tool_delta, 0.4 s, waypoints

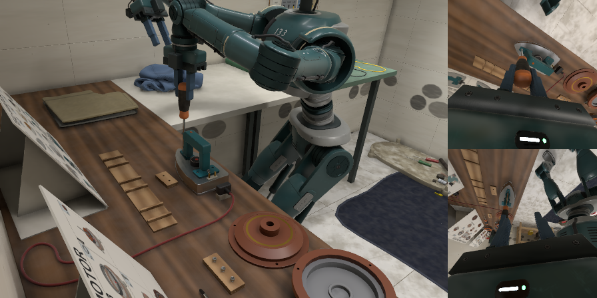R -177 242 1111, 40 83 -38, 46 17 87, 50. L -92 338 929, -1 100 -1, 79 0 -61, 28. Base. Camera 558, 2 48 88, 100 -4 0

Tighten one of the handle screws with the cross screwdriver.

R500500500 L499500501500502583480 B500500500
